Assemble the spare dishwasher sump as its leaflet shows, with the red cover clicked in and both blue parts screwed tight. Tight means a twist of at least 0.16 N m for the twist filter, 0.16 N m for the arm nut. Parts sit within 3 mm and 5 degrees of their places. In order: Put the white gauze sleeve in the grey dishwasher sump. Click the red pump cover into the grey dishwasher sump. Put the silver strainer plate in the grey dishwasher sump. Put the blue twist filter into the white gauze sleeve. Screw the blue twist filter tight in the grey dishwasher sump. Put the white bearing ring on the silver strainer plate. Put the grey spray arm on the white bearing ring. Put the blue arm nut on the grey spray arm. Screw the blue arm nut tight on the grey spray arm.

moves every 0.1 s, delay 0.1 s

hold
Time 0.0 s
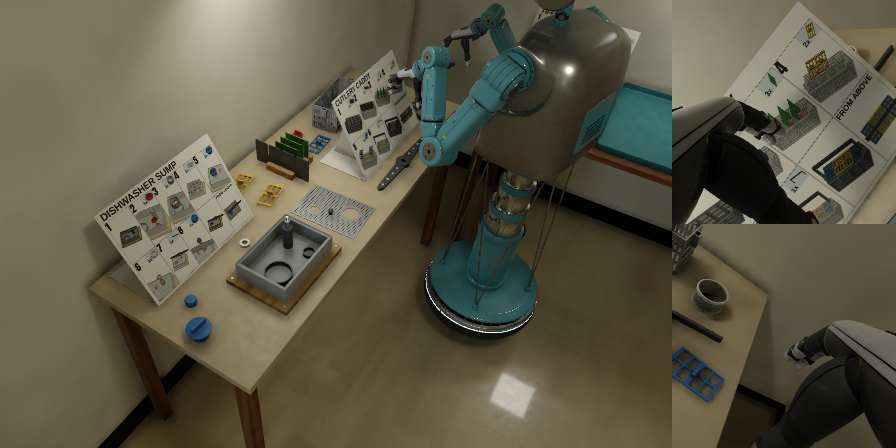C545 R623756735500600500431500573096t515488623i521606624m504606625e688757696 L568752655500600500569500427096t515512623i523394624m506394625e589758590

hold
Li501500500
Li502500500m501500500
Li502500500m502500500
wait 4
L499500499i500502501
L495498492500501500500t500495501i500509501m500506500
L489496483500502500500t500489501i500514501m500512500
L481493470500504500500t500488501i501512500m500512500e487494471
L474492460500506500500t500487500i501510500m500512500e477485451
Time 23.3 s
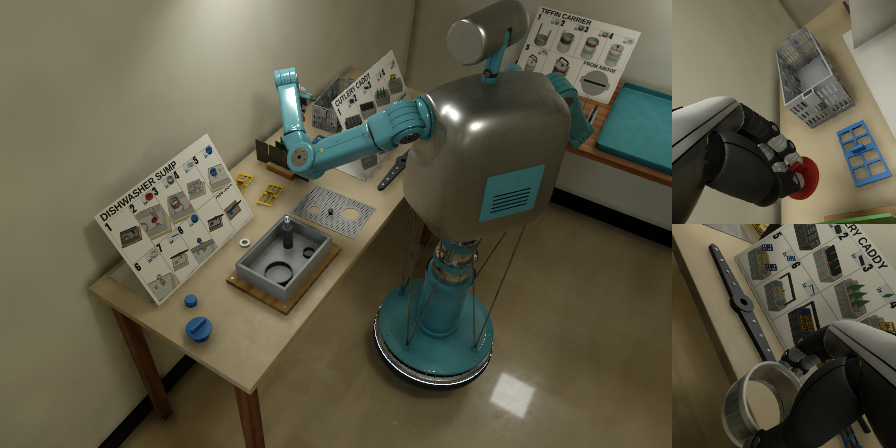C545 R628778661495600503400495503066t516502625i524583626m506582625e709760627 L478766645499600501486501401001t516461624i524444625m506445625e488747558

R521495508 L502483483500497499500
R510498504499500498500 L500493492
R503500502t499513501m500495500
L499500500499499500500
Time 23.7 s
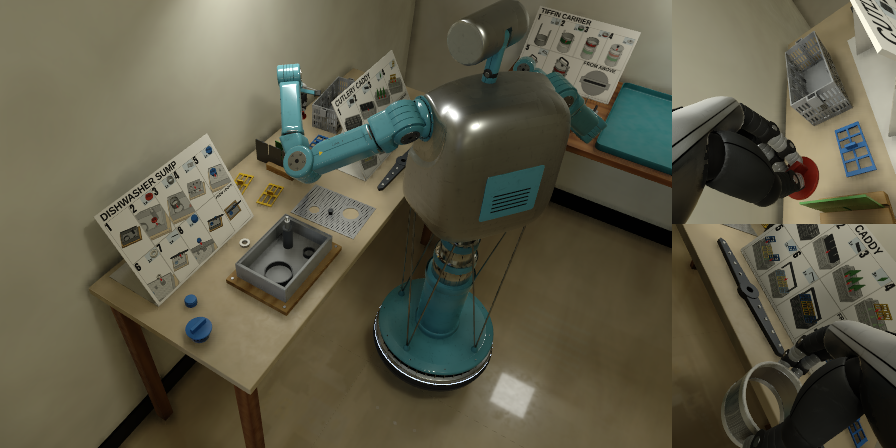C545 R639776664499600500400499504066t516502625i524583626m506582625e715754626 L479758637500600501491501400001t516461624i524444625m506445625e486745551

hold
hold
B500501501
B498504507
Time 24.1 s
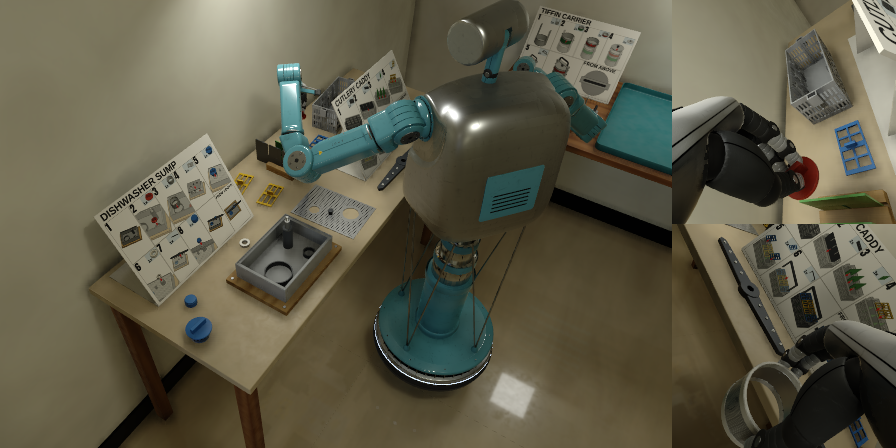C545 R639776665500600500400500504066t515502625i524583626m506583626e715754627 L479758637500600500492500400001t516461624i524444625m506445625e486744552

L500500500 B495509516
B492516526
B489522536
B487527545
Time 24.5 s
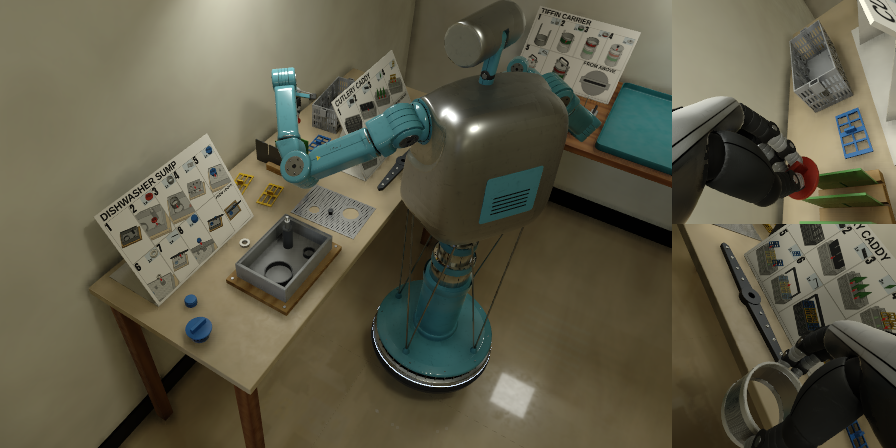C545 R631776663500600500400500499066t515502625i524583626m506583626e709754628 L473758627500600500497500400001t516461624i524444625m506445625e483744543

B484532553
B481536559
B479539565
Rt501513500i499494499m500494499 B477541571
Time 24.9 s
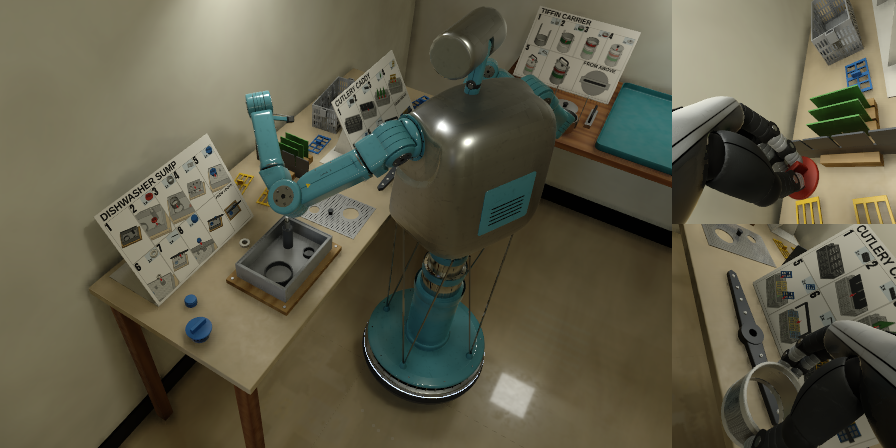C545 R604776652500600500401500483066t515502625i524583626m506583626e687754631 L453758592500600500513500401001t516461624i524444625m506445625e478744510

B476544575
B475545577
B475546578
B475546578
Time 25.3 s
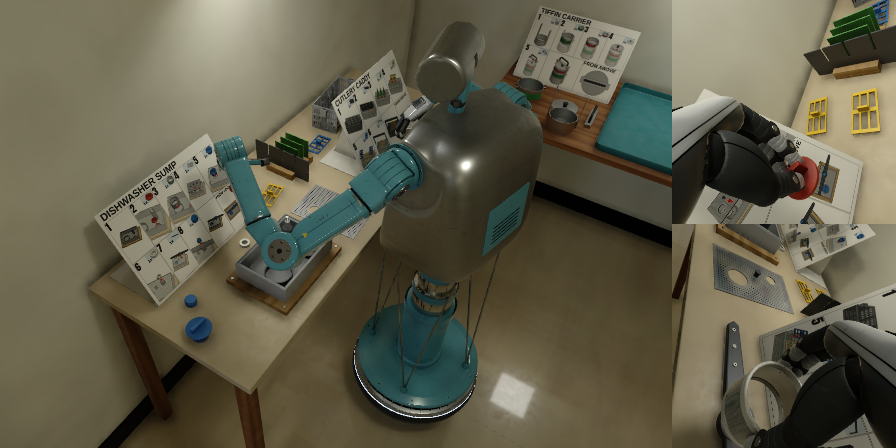C545 R570776630500600500408500461066t515502625i524583625m506583626e655754628 L436758538500600500535500406001t516461624i524444625m506445625e479744463

B475545576
B476543573
B478540570
B480538565
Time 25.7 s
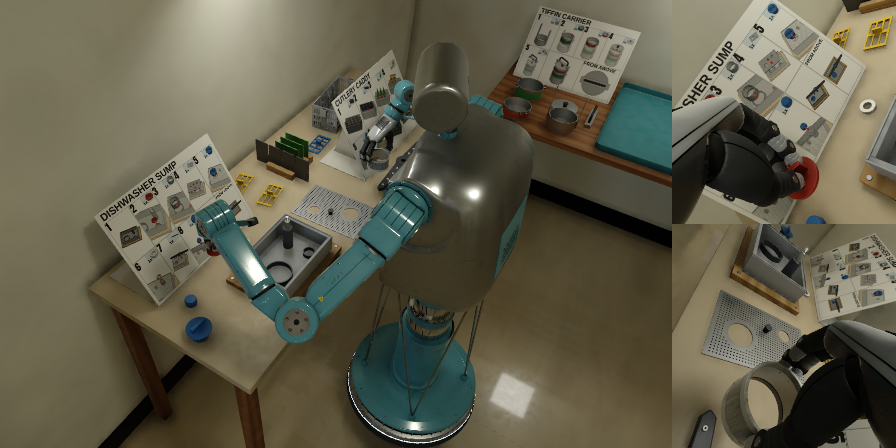C545 R540776600500600500419500441066t515502625i524583625m506583626e624754618 L432758478500600500556500417001t516461624i524444625m506445625e491744416

B482534558
B485530550
B487525542
B490520533
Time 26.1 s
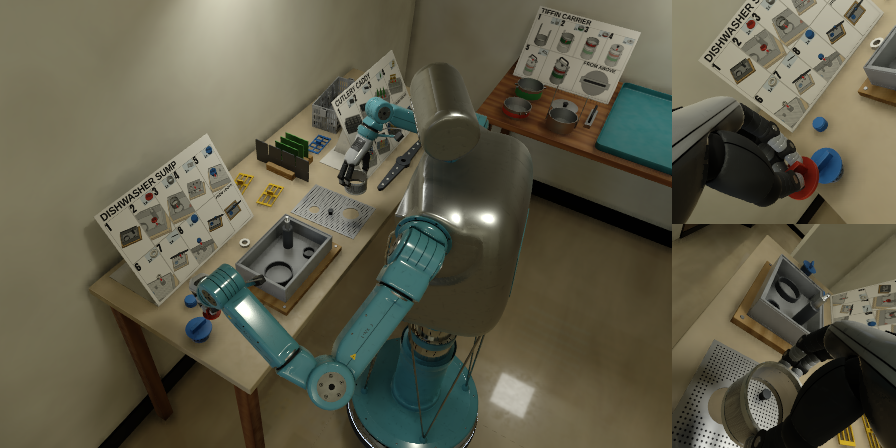C545 R523776572500600500431500427066t515502625i524583625m506583626e602754605 L439758433500600500570500429001t516461624i524444625m506445625e508744383

B493514524
B496508514
hold
hold
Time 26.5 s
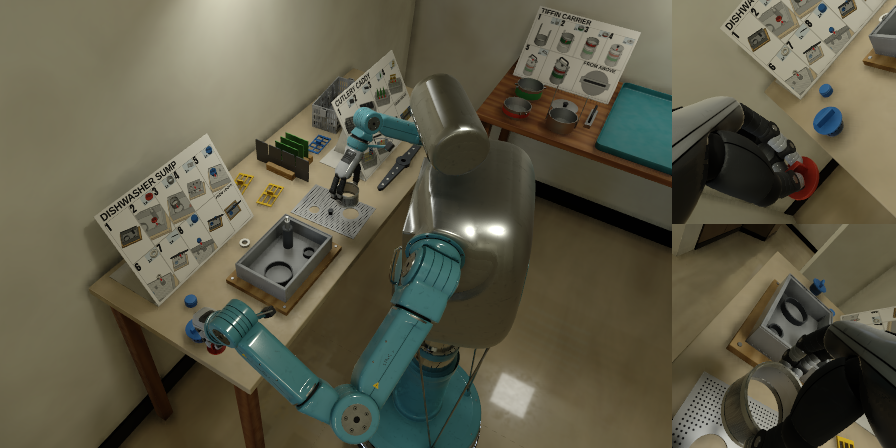C545 R517776559500600500437500422066t515502625i524583625m506583626e593754598 L445758414500600500576500434001t516461624i524444625m506445625e517744369

hold
hold
hold
hold
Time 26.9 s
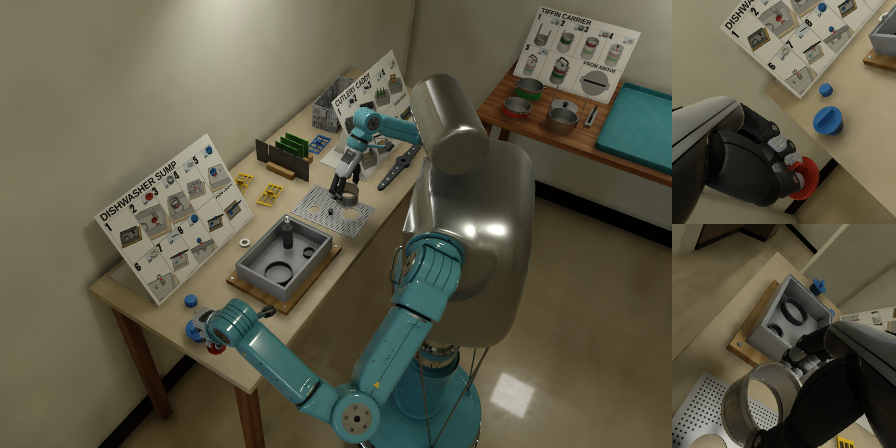C545 R517776560500600500437500422066t515502625i524583625m506583626e593754599 L445758415500600500576500434001t516461624i524444625m506445625e517744370

L504502509
L508504519500499500500
L512506531
L516508541500498500500
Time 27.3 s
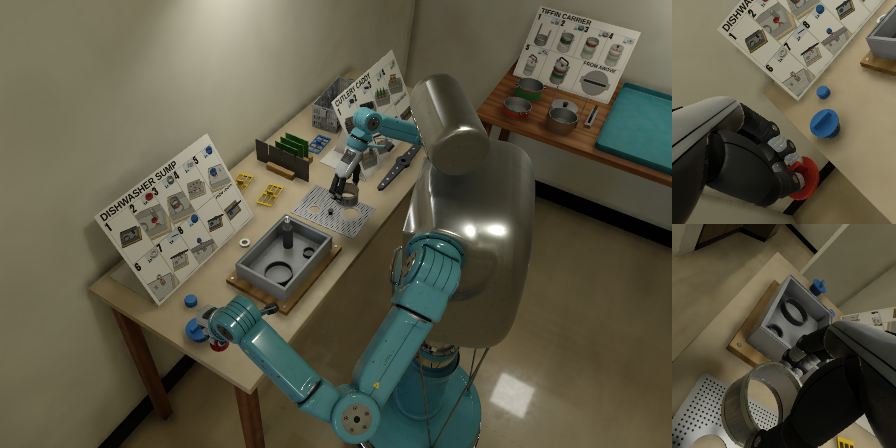C545 R517776560500600500437500422066t515502625i524583625m506583626e593754599 L446759418500600500576500435001t516461624i524444625m506445625e517745370

L520509550500498500500
L522510555500498500500
L523511556501497500500
L523511557501497500500e488521534
